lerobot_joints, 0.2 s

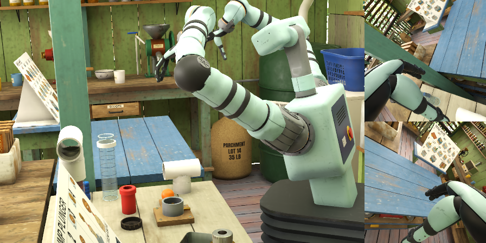R joints 145 88 -89 99 -113 108 -173, 493 -278 362, 0 0 -100, 100 0 0, 81, tips 13 -10 103, 18 89 104, 3 90 105. L joints 136 73 -68 109 141 -122 110, 448 149 350, 0 0 -100, -100 0 0, 81, tips 13 10 103, 18 -89 104, 3 -90 105. Torso joints 164. Base. Camera -260 1609 601, 41 -88 -23, -91 -42 -4
{"right_j1.pos": 145.0, "right_j2.pos": 87.9, "right_j3.pos": -88.7, "right_j4.pos": 99.1, "right_j5.pos": -113.2, "right_j6.pos": 108.3, "right_j7.pos": -172.5, "right_grip.pos": 100, "right_thumb_x.pos": 12.6, "right_thumb_y.pos": -10.3, "right_thumb_z.pos": 103.3, "right_index_x.pos": 17.8, "right_index_y.pos": 89.0, "right_index_z.pos": 104.3, "right_middle_x.pos": 3.4, "right_middle_y.pos": 89.6, "right_middle_z.pos": 105.3, "left_j1.pos": 135.7, "left_j2.pos": 73.3, "left_j3.pos": -68.3, "left_j4.pos": 109.1, "left_j5.pos": 141.0, "left_j6.pos": -121.7, "left_j7.pos": 109.5, "left_grip.pos": 100, "left_thumb_x.pos": 12.7, "left_thumb_y.pos": 10.3, "left_thumb_z.pos": 103.3, "left_index_x.pos": 17.8, "left_index_y.pos": -89.0, "left_index_z.pos": 104.3, "left_middle_x.pos": 3.4, "left_middle_y.pos": -89.5, "left_middle_z.pos": 105.2, "t1.pos": 164.1, "forward.pos": 0.0, "left.pos": 0.0, "turn_left.pos": 0.0}

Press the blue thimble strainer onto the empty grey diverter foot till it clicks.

{"right_j1.pos": 145.1, "right_j2.pos": 87.9, "right_j3.pos": -88.6, "right_j4.pos": 99.2, "right_j5.pos": -113.3, "right_j6.pos": 108.4, "right_j7.pos": -172.5, "right_grip.pos": 100, "right_thumb_x.pos": 12.6, "right_thumb_y.pos": -10.3, "right_thumb_z.pos": 103.3, "right_index_x.pos": 17.8, "right_index_y.pos": 89.0, "right_index_z.pos": 104.3, "right_middle_x.pos": 3.4, "right_middle_y.pos": 89.6, "right_middle_z.pos": 105.3, "left_j1.pos": 135.8, "left_j2.pos": 73.5, "left_j3.pos": -68.2, "left_j4.pos": 109.3, "left_j5.pos": 141.2, "left_j6.pos": -121.8, "left_j7.pos": 109.6, "left_grip.pos": 100, "left_thumb_x.pos": 12.7, "left_thumb_y.pos": 10.3, "left_thumb_z.pos": 103.3, "left_index_x.pos": 17.8, "left_index_y.pos": -89.0, "left_index_z.pos": 104.3, "left_middle_x.pos": 3.4, "left_middle_y.pos": -89.5, "left_middle_z.pos": 105.2, "t1.pos": 164.1, "forward.pos": 0.1, "left.pos": -0.1, "turn_left.pos": 0.0}
